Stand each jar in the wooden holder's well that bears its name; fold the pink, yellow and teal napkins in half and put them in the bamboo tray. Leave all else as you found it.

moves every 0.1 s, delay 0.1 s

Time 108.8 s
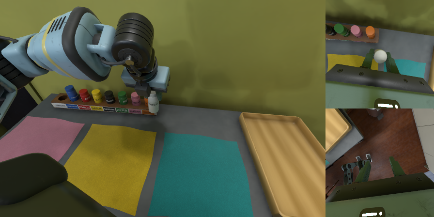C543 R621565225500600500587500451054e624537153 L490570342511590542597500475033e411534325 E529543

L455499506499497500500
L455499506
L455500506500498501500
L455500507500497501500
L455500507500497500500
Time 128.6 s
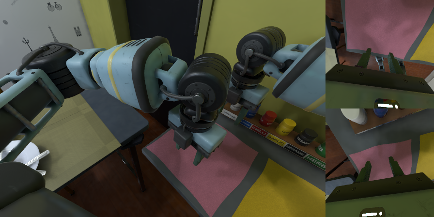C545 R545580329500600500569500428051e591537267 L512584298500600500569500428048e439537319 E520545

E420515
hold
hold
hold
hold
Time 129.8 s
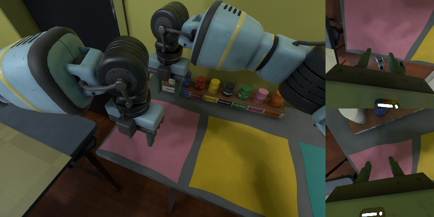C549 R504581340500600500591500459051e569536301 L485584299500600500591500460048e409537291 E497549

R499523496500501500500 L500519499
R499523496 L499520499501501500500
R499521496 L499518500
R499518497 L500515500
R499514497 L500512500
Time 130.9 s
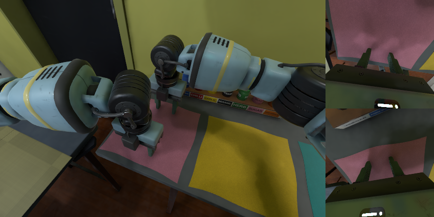C549 R503597337500600500591500459051e571545300 L485598299499600501591501459048e409544290 E497549

R500501500 L500502500
R500502499 L500503500
R500503499 L500503500
R500504500 L500503500
R500504500 L500503500
R500503500 L500503500
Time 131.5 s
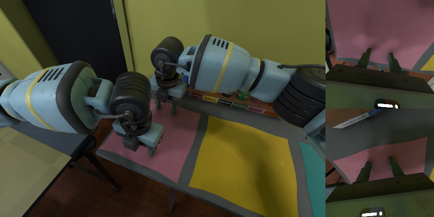C549 R503598337500600500591500459051e571546300 L485599299499600501591501459048e409545290 E497549

R500504500500500500497 L500503500
R500504500500500500508 L500503500
R500503500 L500503500
L500504500
hold
hold
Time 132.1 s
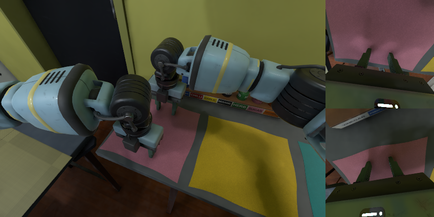C549 R503598337500600500591500458049e571546300 L485600299500600501591500459048e409546290 E497549

hold
L500503501
R500504500499500500493 L500503501500500501495
hold
R500503500
hold
R500503500500500500494 L499503501500500501494
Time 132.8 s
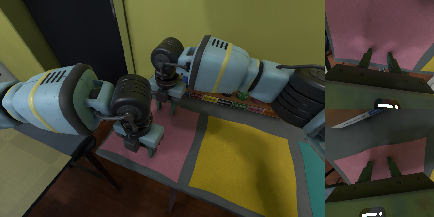C549 R503598337500600500591500459043e570546300 L485600299500600500591500458043e409546290 E497549

R500504500
L498502501
L498503501
R500503500500500500494 L498503501501500501494
hold
L498503501500499501500
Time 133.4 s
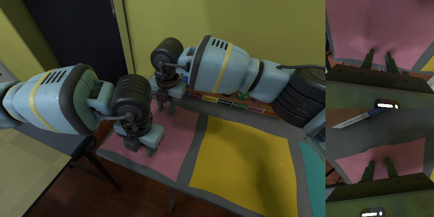C549 R503598337500600500591500459032e570546300 L485600299500600500591500458032e409546290 E497549

hold
R500504501499500500494 L498503501500500501494
hold
hold
R500503500
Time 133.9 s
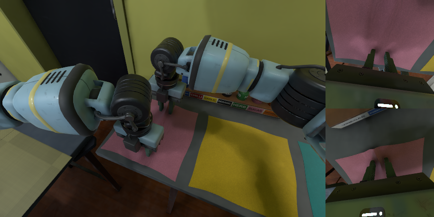C549 R503598337500600500591500459026e570546300 L485600299500600500591500459027e409546290 E497549

R500503500500500500494 L498503501500500501494
hold
R500504501
hold
R500504501500500500494 L498504501500500501494
R500503501
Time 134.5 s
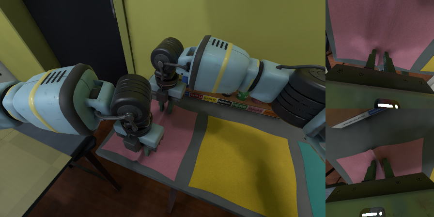C549 R503598337500600500591500459016e570546300 L485600299500600500591500459016e409546290 E497549

L498503501
hold
R500504500500500500494 L498503501500500500494
hold
hold
R500503501
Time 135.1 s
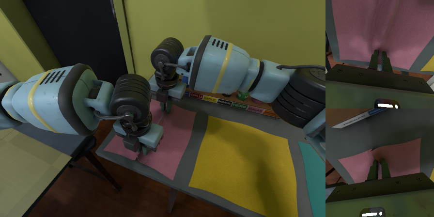C549 R503598337500600500591500459010e571546300 L485600299501600500591500458011e408546290 E497549

R500503501500500500497 L498504500500499501496
hold
L499503500500500501503
R500504500
R500504500499501500495 L499503500500500501495
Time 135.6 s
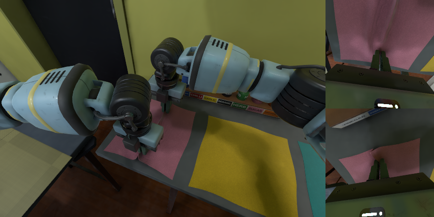C549 R503598337500600500591500459005e571546300 L485600299500600500591500459006e409546290 E497549

hold
R500503500500500499500
hold
R500503501500500500500
hold
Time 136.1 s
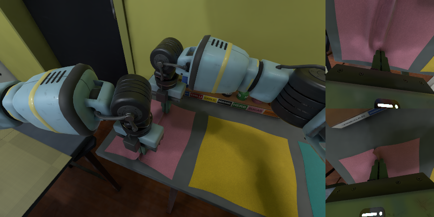C549 R503598337500600500591500458002e570546300 L485600299500600501591501459002e409546290 E497549

hold
R500504500
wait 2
R500498501 L499498500
R500492501 L499492500
R500485501 L499485500
R500481500 L500482499
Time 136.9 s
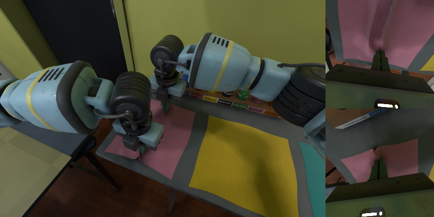C549 R503596337500600500591500458002e570545300 L485598299499600501591501459002e409545290 E497549

R500480500 L500481499
R500481501 L500481500
R500481501 L500481500
R500481501 L500481500
R500481500 L500481499
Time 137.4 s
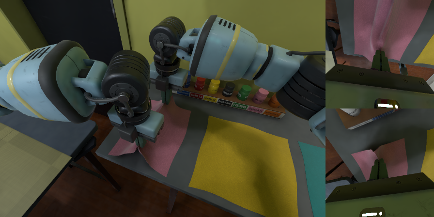C549 R503585337500600500591500458002e570540301 L485587299499600501591501459002e409540291 E497549

R500481500 L500481499
R501480501 L499481500
R500481501 L500481500
R500481501 L500481499
R500481501 L500481499
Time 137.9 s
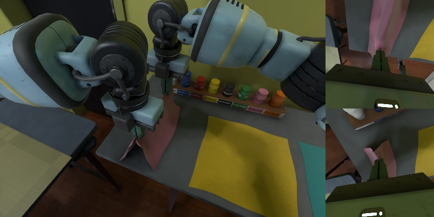C549 R503575337500600500591500458002e569534301 L485577299499600501591501459002e410534291 E497549

R500481501 L500481499e499479498
R501483501 L500483500e498474497
R501486501 L500486500e499481498
R501490501 L499490499
R500493501
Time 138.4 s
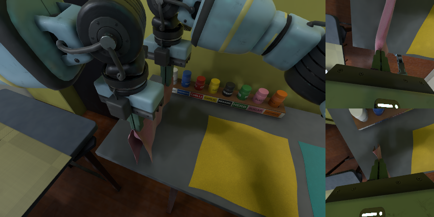C549 R503566337500600500591500458002e568530300 L485568299499600501591501459002e410525290 E497549

L500499500
hold
hold
hold
L499501499
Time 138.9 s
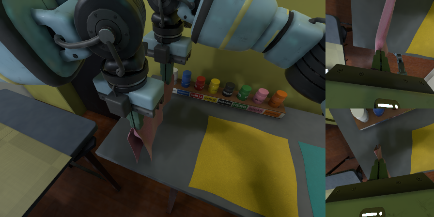C549 R503565337500600500591500458002e568528300 L485567299499600501591501459002e410524290 E497549

hold
hold
hold
hold
hold
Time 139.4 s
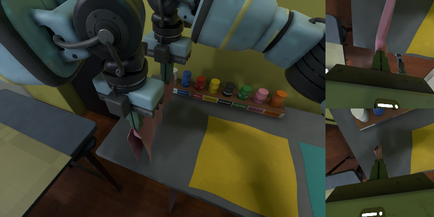C549 R503565337500600500591500458002e568528300 L485567299500600501591501459002e410524290 E497549

hold
hold
hold
hold
hold
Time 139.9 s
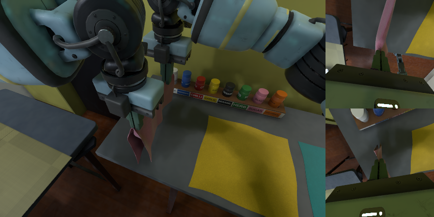C549 R503565337500600500591500458002e568528300 L485567299500600501591501459002e410524290 E497549

hold
R500497501500499500500 L501497500
R499493502500498500500e498491499 L502493500499498500500
R498490502500497500500e498486498 L502490499499497500500
R498489502500496500500e497487499 L502489499500497500500
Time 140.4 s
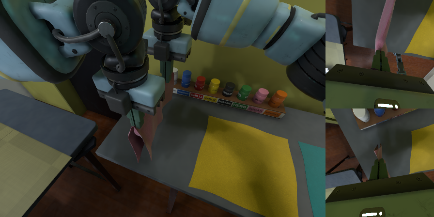C549 R502563338500600500592500460002e567527300 L485565299500600500592500461002e410523290 E497549

R498491502500497500500e497491499 L503490500500497500500e502496500
R499493502500498500500 L503493500e502496500
R500497501 L501497500499499500500
hold
hold
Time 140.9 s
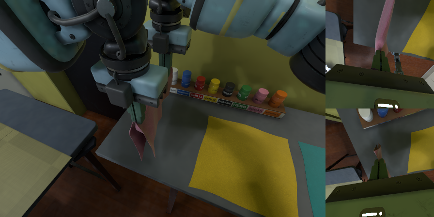C549 R502559338500600499593500464002e566523300 L486561299500600500593500464002e412520290 E497549

hold
hold
hold
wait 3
B500499500
B499497500
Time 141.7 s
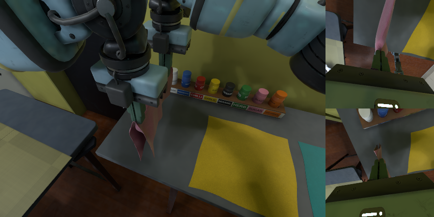C549 R502559338500600499593500464002e566523300 L486561299500600500593500464002e412521290 E497549

B497495500
R501499500 B496492500
B495489500
B494486500
B492483500
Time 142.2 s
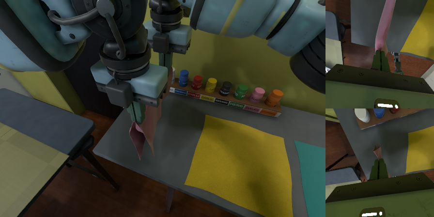C549 R502559338500600499593500464002e566523300 L486561299500600500593500464002e412521290 E497549

B491480500
B490478500
B489476500
B488474499
B487472499
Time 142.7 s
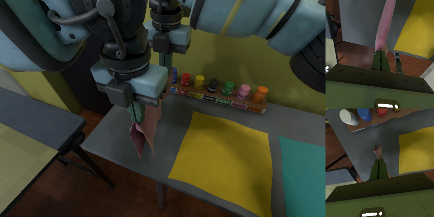C549 R502559338500600499593500464002e566523300 L486561299500600500593500464002e412521290 E497549

B486470500
B486468500
B485466500
B484465500
B483464500
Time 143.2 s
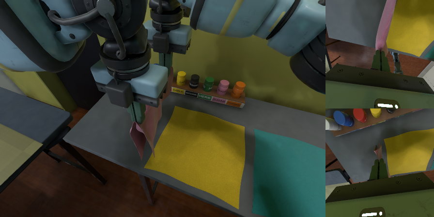C549 R502559338500600499593500464002e566523299 L486561299500600500593500464002e412521290 E497549

B483462500
B483462499
B482461499
B482460500
B482460500
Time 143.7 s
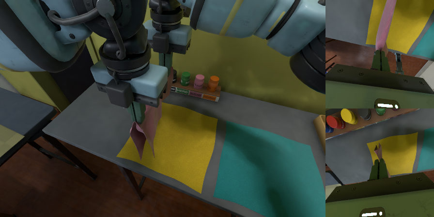C549 R502559338500600499593500464002e566523299 L486561299500600500593500464002e412520290 E497549

B481459500
B481459500
B482460500
B482461499
B482461499
